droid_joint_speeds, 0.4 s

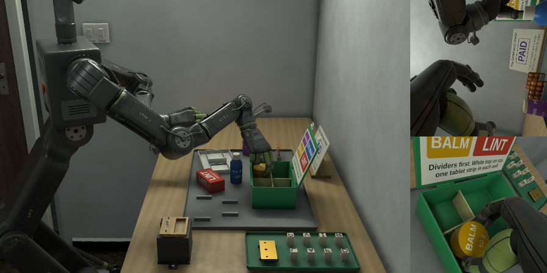R joints 46 16 -31 70 -3 -109 96, 578 -289 78, 3 4 -100, 11 -99 -4, 51, tips 16 14 124, 24 81 126, 6 79 125, -10 42 56, -22 42 51. L joints 62 11 -110 109 -35 -95 54, 470 -42 165, 88 29 -39, -47 70 -54, 58, tips 15 -10 124, 24 -83 125, 6 -83 125, -10 -40 66, -21 -39 60. Torso joints 447. Base. Camera -183 -1641 778, 36 86 -35, 92 -39 -2

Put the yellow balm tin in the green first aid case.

[-0.02, -0.01, 0.00, -0.03, -0.01, 0.04, 0.02, 0.62, 0.000, 0.000, 0.000, 0.000, 0.000, 0.000, 0.000, 0.000, 0.000, 0.000, 0.000, 0.000, 0.000, 0.000, 0.000, 0.00, 0.00, 0.00, 0.00, 0.00, 0.00, 0.00, 0.39, 0.000, 0.000, 0.000, 0.000, 0.000, 0.000, 0.000, 0.000, 0.000, 0.000, 0.000, 0.000, 0.000, 0.000, 0.000, 0.000, 0.000, 0.000, 0.000]
